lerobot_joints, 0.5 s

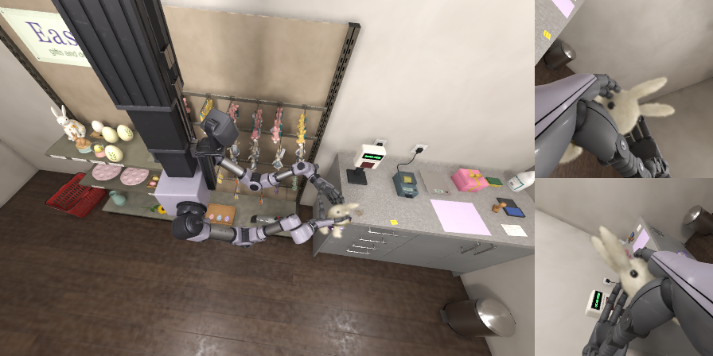R joints 36 -9 103 33 -61 77, 685 -72 303, 33 94 10, 92 -30 -24, 96, tips 13 -7 124, 30 143 97, 5 154 102, -20 146 96, -44 122 86. L joints 48 -11 81 56 -69 58, 688 -40 299, -11 -99 9, -96 13 23, 96, tips 15 12 123, 28 -120 114, 5 -126 122, -15 -94 121, -42 -114 94. Torso joints 474. Base. Camera 325 -582 1194, 4 60 -80, 100 -1 5
{"right_j1.pos": 35.8, "right_j2.pos": -9.0, "right_j3.pos": 102.5, "right_j4.pos": 33.3, "right_j5.pos": -61.3, "right_j6.pos": 76.6, "right_grip.pos": 100, "right_thumb_x.pos": 13.5, "right_thumb_y.pos": -7.5, "right_thumb_z.pos": 123.7, "right_index_x.pos": 30.3, "right_index_y.pos": 142.9, "right_index_z.pos": 97.0, "right_middle_x.pos": 5.0, "right_middle_y.pos": 153.6, "right_middle_z.pos": 101.8, "right_ring_x.pos": -20.3, "right_ring_y.pos": 146.3, "right_ring_z.pos": 96.0, "right_little_x.pos": -44.2, "right_little_y.pos": 121.9, "right_little_z.pos": 85.6, "left_j1.pos": 47.7, "left_j2.pos": -11.2, "left_j3.pos": 80.9, "left_j4.pos": 56.1, "left_j5.pos": -68.6, "left_j6.pos": 58.4, "left_grip.pos": 100, "left_thumb_x.pos": 15.1, "left_thumb_y.pos": 12.3, "left_thumb_z.pos": 122.8, "left_index_x.pos": 27.6, "left_index_y.pos": -119.6, "left_index_z.pos": 113.9, "left_middle_x.pos": 5.0, "left_middle_y.pos": -126.1, "left_middle_z.pos": 121.6, "left_ring_x.pos": -15.0, "left_ring_y.pos": -94.1, "left_ring_z.pos": 121.2, "left_little_x.pos": -42.5, "left_little_y.pos": -114.3, "left_little_z.pos": 94.1, "t1.pos": 473.9, "forward.pos": 0.0, "left.pos": 0.0, "turn_left.pos": 0.0}

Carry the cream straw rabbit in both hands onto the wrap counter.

{"right_j1.pos": 36.0, "right_j2.pos": -8.9, "right_j3.pos": 102.2, "right_j4.pos": 34.1, "right_j5.pos": -61.0, "right_j6.pos": 76.4, "right_grip.pos": 100, "right_thumb_x.pos": 13.7, "right_thumb_y.pos": -3.4, "right_thumb_z.pos": 124.4, "right_index_x.pos": 31.2, "right_index_y.pos": 143.2, "right_index_z.pos": 97.6, "right_middle_x.pos": 5.0, "right_middle_y.pos": 153.6, "right_middle_z.pos": 102.1, "right_ring_x.pos": -20.4, "right_ring_y.pos": 144.7, "right_ring_z.pos": 98.1, "right_little_x.pos": -45.4, "right_little_y.pos": 121.8, "right_little_z.pos": 85.5, "left_j1.pos": 48.0, "left_j2.pos": -11.2, "left_j3.pos": 80.2, "left_j4.pos": 56.8, "left_j5.pos": -68.5, "left_j6.pos": 58.0, "left_grip.pos": 100, "left_thumb_x.pos": 15.0, "left_thumb_y.pos": 11.9, "left_thumb_z.pos": 123.1, "left_index_x.pos": 27.3, "left_index_y.pos": -118.9, "left_index_z.pos": 114.7, "left_middle_x.pos": 5.0, "left_middle_y.pos": -122.9, "left_middle_z.pos": 123.2, "left_ring_x.pos": -15.3, "left_ring_y.pos": -96.0, "left_ring_z.pos": 120.7, "left_little_x.pos": -42.9, "left_little_y.pos": -114.8, "left_little_z.pos": 93.2, "t1.pos": 474.0, "forward.pos": 23.7, "left.pos": -3.6, "turn_left.pos": 0.2}
